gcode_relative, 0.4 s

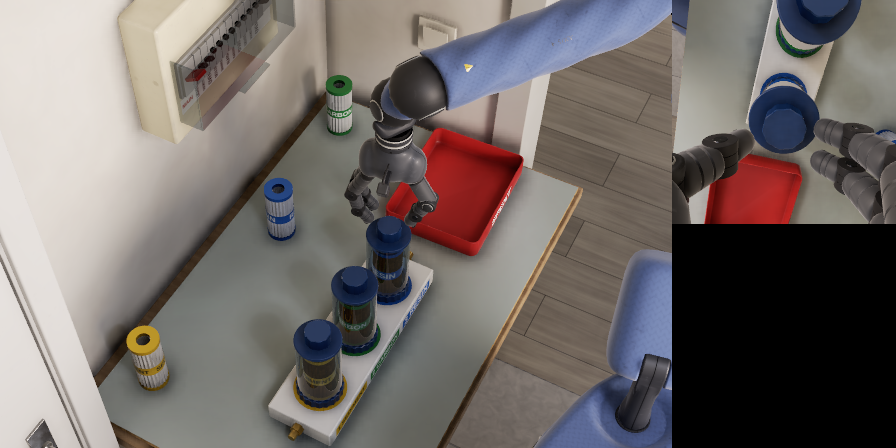R 631 -40 1108, 1 0 -100, 77 63 1, 49, tips 0 -37 176, 15 35 178, -15 35 178. Camera -287 648 2472, 54 -34 -77, -55 -84 -1

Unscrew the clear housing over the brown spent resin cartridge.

G91 G1 X-2.4 Y-0.4 Z-33.0 A0.0 B0.0 C0.2 S50.0
